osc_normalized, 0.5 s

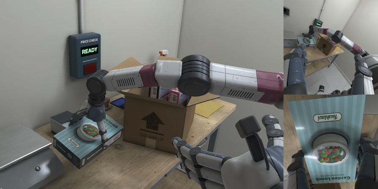R 706 -483 159, 17 -21 -96, 72 -64 26, 126, tips 0 -81 142, 23 79 144, 0 79 144, -23 79 143. L 459 72 486, -1 -99 -11, -92 -3 39, 126, tips 0 76 145, 23 -74 147, 0 -74 147, -23 -74 147. Camera 651 403 708, -14 -91 -40, -99 13 7

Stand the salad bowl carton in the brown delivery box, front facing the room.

[0.217, -0.069, 0.098, -0.080, -0.191, 0.493, -1.00, 0.000, 0.000, 0.000, 0.000, 0.000, 0.000, 0.000, 0.000, 0.000, 0.000, 0.000, 0.000, 0.000, 0.000, 0.000, 0.000, 0.000, 0.000, -1.00, 0.000, 0.000, 0.000, 0.000, 0.000, 0.000, 0.000, 0.000, 0.000, 0.000, 0.000, 0.000]
